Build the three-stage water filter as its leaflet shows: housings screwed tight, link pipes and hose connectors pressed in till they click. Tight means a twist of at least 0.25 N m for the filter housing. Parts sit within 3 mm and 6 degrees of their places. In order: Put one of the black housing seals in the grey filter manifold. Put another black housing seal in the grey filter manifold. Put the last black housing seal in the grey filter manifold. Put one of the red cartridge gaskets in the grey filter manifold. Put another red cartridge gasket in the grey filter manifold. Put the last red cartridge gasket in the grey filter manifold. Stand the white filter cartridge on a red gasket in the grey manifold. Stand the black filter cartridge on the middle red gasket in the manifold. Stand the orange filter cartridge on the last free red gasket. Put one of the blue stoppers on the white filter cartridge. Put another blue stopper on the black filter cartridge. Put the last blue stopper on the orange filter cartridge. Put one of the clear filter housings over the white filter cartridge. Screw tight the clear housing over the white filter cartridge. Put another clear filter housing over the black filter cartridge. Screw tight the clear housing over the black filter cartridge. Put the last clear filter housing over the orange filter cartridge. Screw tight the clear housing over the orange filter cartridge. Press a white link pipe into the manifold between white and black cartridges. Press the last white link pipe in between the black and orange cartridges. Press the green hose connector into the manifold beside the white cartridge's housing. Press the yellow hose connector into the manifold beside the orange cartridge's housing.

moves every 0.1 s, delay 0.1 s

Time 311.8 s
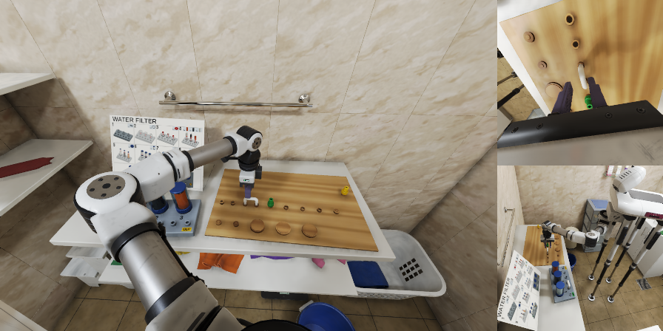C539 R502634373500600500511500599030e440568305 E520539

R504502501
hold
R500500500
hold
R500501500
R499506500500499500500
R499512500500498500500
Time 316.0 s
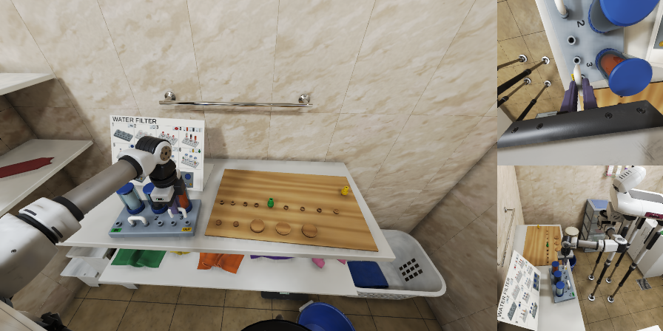C539 R439627348500600501500499600011e418566259 E520539

R479499500
R489499500500499501500
R496500500
hold
hold
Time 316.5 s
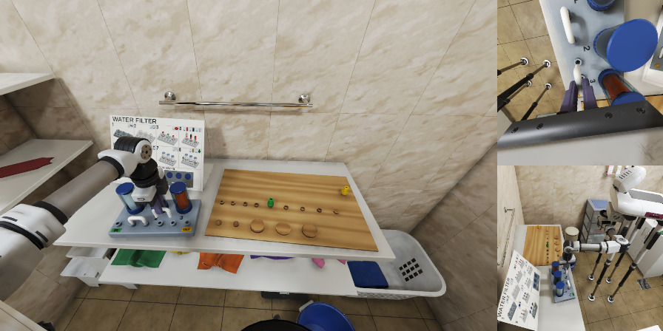C539 R429626348499600501498499600011e418566257 E520539

R500506500500500499500
R500513500
R500517500
R500517500
R501515500
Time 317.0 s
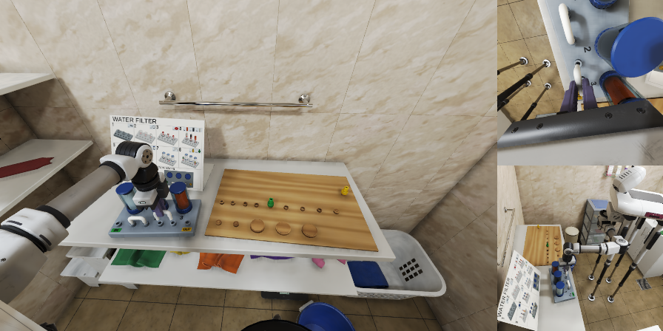C539 R429631348500600501498499600011e417568257 E520539

R501512500
R500508501
R500504500
hold
R500500500
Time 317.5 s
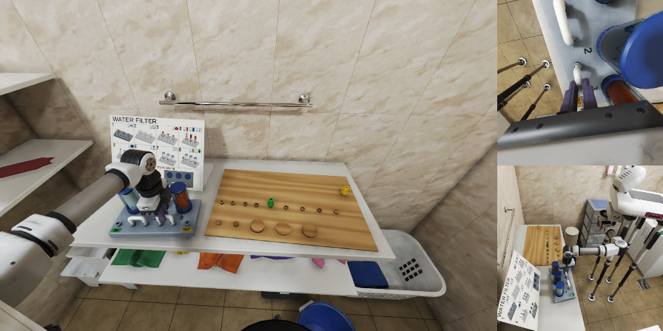C539 R429636348500600501498499600011e417571258 E520539

hold
hold
R500502500
R500504500
R500505500
R500505500
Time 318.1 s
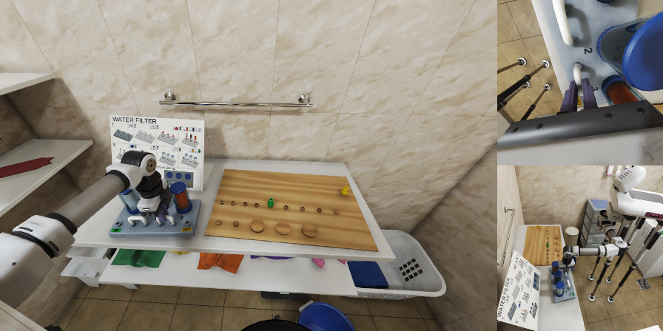C539 R429637348500600501498499600011e417571258 E520539

R500505500
R500506501
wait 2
R500504500
R500501500
R500500500
